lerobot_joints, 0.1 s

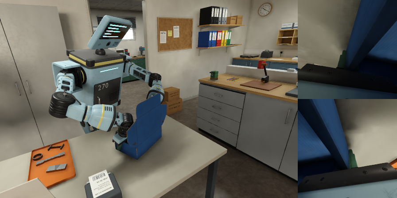R joints 96 41 -109 91 99 -79 49, 406 -245 28, -37 1 -93, -3 -100 1, 9. L joints 89 6 -99 69 99 -86 60, 410 5 30, -41 2 -91, -4 -100 0, 10. Torso joints 475. Base. Camera 989 -764 607, -53 77 -35, 83 55 -5
{"right_j1.pos": 96.1, "right_j2.pos": 41.3, "right_j3.pos": -108.5, "right_j4.pos": 91.0, "right_j5.pos": 98.6, "right_j6.pos": -78.6, "right_j7.pos": 49.1, "right_grip.pos": 9, "left_j1.pos": 89.2, "left_j2.pos": 5.8, "left_j3.pos": -98.8, "left_j4.pos": 68.5, "left_j5.pos": 98.7, "left_j6.pos": -86.0, "left_j7.pos": 59.7, "left_grip.pos": 9, "t1.pos": 475.3, "forward.pos": 0.0, "left.pos": 0.0, "turn_left.pos": 0.0}

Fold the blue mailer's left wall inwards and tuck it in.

{"right_j1.pos": 95.6, "right_j2.pos": 40.7, "right_j3.pos": -108.7, "right_j4.pos": 89.8, "right_j5.pos": 99.4, "right_j6.pos": -79.1, "right_j7.pos": 48.3, "right_grip.pos": 7, "left_j1.pos": 87.3, "left_j2.pos": 3.7, "left_j3.pos": -98.6, "left_j4.pos": 62.1, "left_j5.pos": 101.5, "left_j6.pos": -88.6, "left_j7.pos": 55.8, "left_grip.pos": 7, "t1.pos": 473.1, "forward.pos": -0.1, "left.pos": 0.0, "turn_left.pos": 0.0}
